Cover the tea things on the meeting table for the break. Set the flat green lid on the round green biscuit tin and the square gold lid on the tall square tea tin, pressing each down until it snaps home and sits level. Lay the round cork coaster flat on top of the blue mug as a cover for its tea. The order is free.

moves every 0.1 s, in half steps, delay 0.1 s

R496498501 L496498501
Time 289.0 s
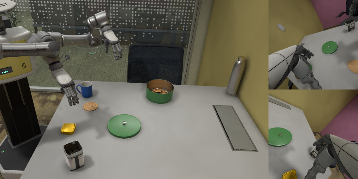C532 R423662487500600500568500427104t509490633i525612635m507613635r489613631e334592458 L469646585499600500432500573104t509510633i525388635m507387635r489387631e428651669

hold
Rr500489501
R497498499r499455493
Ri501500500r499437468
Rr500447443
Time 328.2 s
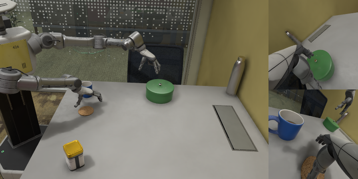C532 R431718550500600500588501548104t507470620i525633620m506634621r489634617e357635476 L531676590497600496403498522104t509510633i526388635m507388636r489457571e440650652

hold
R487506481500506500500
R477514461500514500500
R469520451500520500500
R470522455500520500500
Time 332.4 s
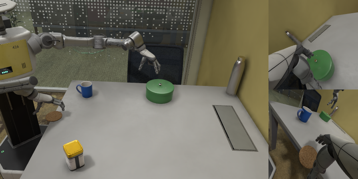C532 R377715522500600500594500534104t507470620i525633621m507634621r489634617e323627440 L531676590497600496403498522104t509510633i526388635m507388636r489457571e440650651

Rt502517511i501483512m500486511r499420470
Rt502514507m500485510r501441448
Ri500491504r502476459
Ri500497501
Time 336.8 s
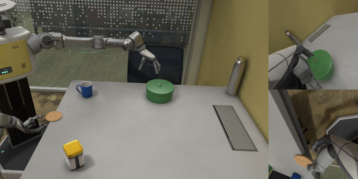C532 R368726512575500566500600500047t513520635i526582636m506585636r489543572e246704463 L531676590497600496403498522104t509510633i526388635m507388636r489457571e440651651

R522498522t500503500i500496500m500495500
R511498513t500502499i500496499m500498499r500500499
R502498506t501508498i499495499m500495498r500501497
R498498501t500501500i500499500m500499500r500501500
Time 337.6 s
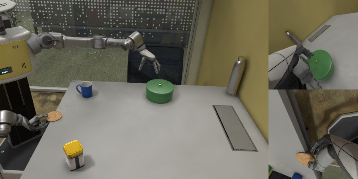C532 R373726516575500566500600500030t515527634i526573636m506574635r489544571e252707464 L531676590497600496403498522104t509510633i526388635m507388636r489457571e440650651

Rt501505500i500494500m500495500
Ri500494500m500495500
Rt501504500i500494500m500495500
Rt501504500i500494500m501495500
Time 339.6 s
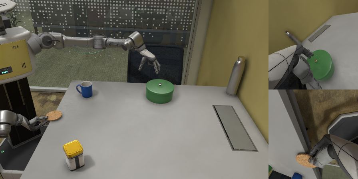C532 R373725516575500566500600500001t517539634i525556636m507557635r489545562e252706464 L531676590497600496403498522104t509510633i526388635m507388636r489457571e440650651

R494452496t501514496r500501498
R492438496t501514495
R496420499500498500500t501514495r500502499
R503408508500496500500t500514495
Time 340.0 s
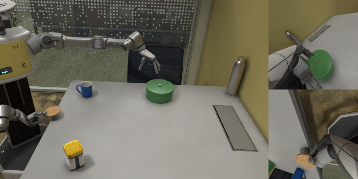C532 R373715516575500566500600500001t517539634i525556636m507558635r489546560e253704461 L531676590497600496403498522104t509510633i526388635m507388636r489457571e440650651

R522414528500492500500t500514495
R542432551502486499500t500514495
R556454568502482499500t500514495
R563470576500482500500t500514495
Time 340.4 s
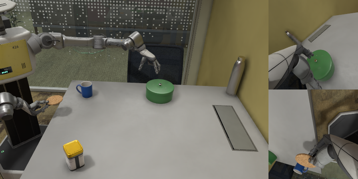C532 R379699523570500571500600500001t517539634i525556636m507558635r489547560e267700455 L531676590497600496403498522104t509510633i526388635m507388636r489457571e440651651

R565482580499482498500t500514495
R565492580499482498500t500514495
R564498578500482500500t500514495
R565498580500482500500t500514496e601500544
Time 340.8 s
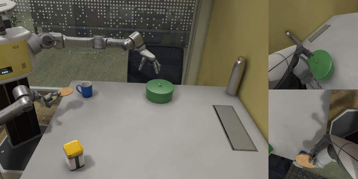C532 R392696540560500580500600500001t517539634i525556636m507558635r489547560e291701459 L531676590497600496403498522104t509510633i526388635m507388636r489457571e440650651

R566498579500482500500t500514496e599498551
R566500579500484500500t500514496
R563500576500484500500t500514495
R559500569499486498500t500514495
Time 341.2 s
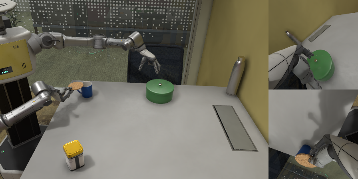C532 R406696557549500587499600500001t517539634i525556636m507558635r489547560e312700468 L531676590497600496403498522104t509510633i526388635m507388636r489457571e440650651

R545500552499488498500t500514495m499495498
R528500535500492500500t500514495
R512498517t500514495
R502498506t500514495
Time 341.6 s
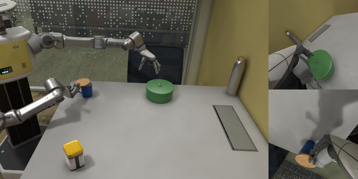C532 R415696568541500591500600500001t517539634i525556636m507558635r489547560e325697477 L531676590497600496403498522104t509510633i526388635m507388636r489457571e440650651

Rt499514495
Rt499514495
Rt499514495
Rt499514495
Rt499514495i498492497
Rt499514495
R499498503t499514495
R505502509497500505500t499514495m500496498
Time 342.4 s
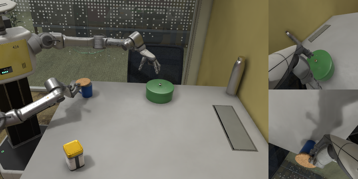C532 R415697568542500591500600500001t517539634i525556636m506558635r489547560e326697477 L531676590497600496403498522104t509510633i526388635m507388636r489457571e440650651

R510506518492500509500t499514495
R511508520493500511500t499514496
R508510518494500508500t499514496
R503512509t499514495
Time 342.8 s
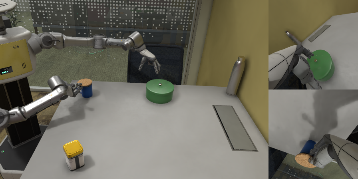C532 R418699572542507591493600496001t517539634i525556636m507558635r489547560e331694480 L531676590497600496403498522104t509510633i526388635m507388636r489457571e440650651

R499512504499500503500t499514495
R498512501t498514495
R498512501t499511496i499494497m500496498
Rt499504499i500498499m500499499
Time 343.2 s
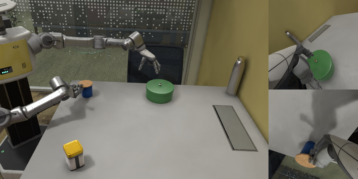C532 R418702572541508591492600495001t517539634i525556636m507558635r489547560e332694480 L531676590497600496403498522104t509510633i526388635m507388636r489457571e440650651

Rt500499500i500501500m500501500
hold
Rt500499500i499501500m500501500
Rm500501500
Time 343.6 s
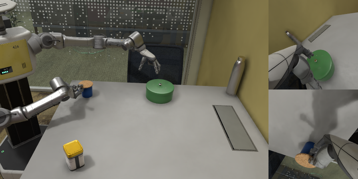C532 R418702572541508591492600495005t516537634i526557636m507559636r489547560e331695481 L531676590497600496403498522104t509510633i526388635m507388636r489457571e440650651

Rt500497500i499503500m500503500
Rt499494500i500507500m500507500r500498503
Rt499493500i500513500m500508500r500497507
Rt499496500i501508499m500506500r500497507
Rt500499500r500499506
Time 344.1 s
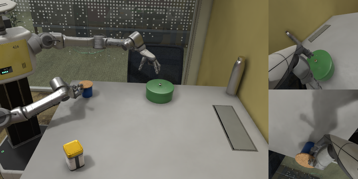C532 R418702572541508591492600495017t515532634i525565636m507566635r489545563e331695481 L531676590497600496403498522104t509510633i526388635m507388636r489457571e440650651

Rt500502500r500500504
R496498499r500500503
R492498488
R486498477r500500501
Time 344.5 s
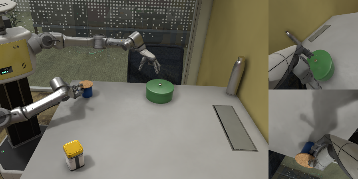C532 R418702572541508591492600495020t515532634i526568635m507568635r489544570e331695481 L531676590497600496403498522104t509510633i526388635m507388636r489457571e440650651

R485492473
R488486477
R496480487e501496496
R501476497e509494501
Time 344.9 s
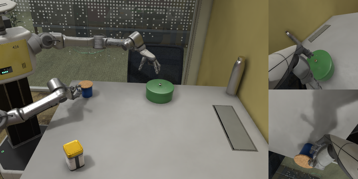C532 R416701567542508591492600495020t516533634i526569635m507568635r489544571e329695477 L531676590497600496403498522104t509510633i526388635m507388636r489457571e440650651

R503482508e513492506
R504490513e514494510
R506494517e513496515
R506496517e513498515
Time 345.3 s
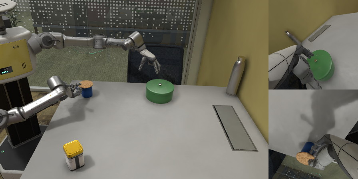C532 R417698568541508591492600495020t516533634i526569635m507568635r489544571e330693478 L531676590497600496403498522104t509510633i526388635m507388636r489457571e440650651

R501498510
hold
hold
R491496484t500498500i500502500m500502500
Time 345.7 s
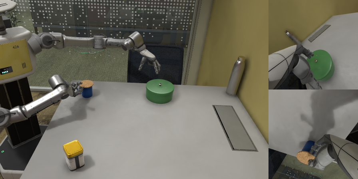C532 R418698570541508591492600495020t516533634i526569635m507568635r489544571e332693479 L531676590497600496403498522104t509510633i526388635m507388636r489457571e440650651

R482494466
R474482448t499495500i500505500m500505500
R469470439t499493500i500507500m500507500
R468464435t499491500i500510500m500510500
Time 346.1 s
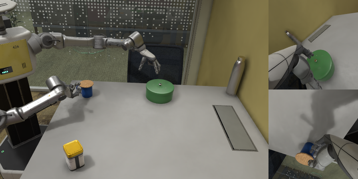C532 R415696564542508591492600495025t515530634i526571635m507571635r489544571e328693474 L531676590497600496403498522104t509510633i526388635m507388636r489457571e440650651

R470468441t498490500i500510501m500511500
R477474455t498489499i500511500m500511500
R484482470t498489500i500511500m500511500
R491490484t498489500i500511500m500511500
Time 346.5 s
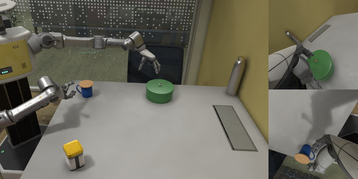C532 R409690551542508591492600495053t513517634i526586636m507586635r489544571e322690465 L531676590497600496403498522104t509510633i526388635m507388636r489457571e440650651

Rt498489500i500511500m500511500
Rt498489500i500511500m500511500
Rt498489500i500511500m500511500
Rt498489500i500510500m500510500
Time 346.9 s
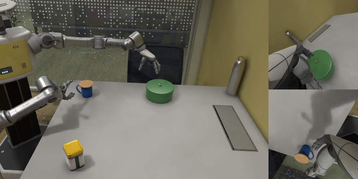C532 R409689550541508591492600495078t511504634i526598636m507598636r489544571e321690464 L531676590497600496403498522104t509510633i526388635m507388636r489457571e440650651

Rt498490499i500509500m500510500
Rt499493499m500507500
Ri500504499
hold
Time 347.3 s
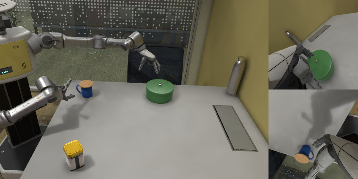C532 R409689550541508591492600495103t509491633i526611635m507611636r489544571e321690464 L531676590497600496403498522104t509510633i526388635m507388636r489457571e440650651

hold
hold
hold
hold
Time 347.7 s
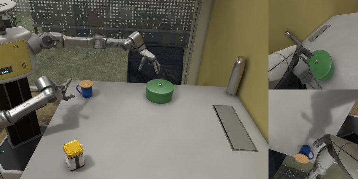C532 R409689550541508591492600495104t509490633i526613635m507612636r489544571e321690464 L531676590497600496403498522104t509510633i526388635m507388636r489457571e440650651

hold
hold
hold
hold
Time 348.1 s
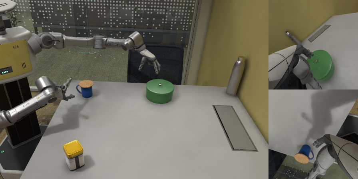C532 R409689550541508591492600495104t509490633i526613635m507612636r489544571e321690464 L531676590497600496403498522104t509510633i526388635m507388636r489457571e440650651

done
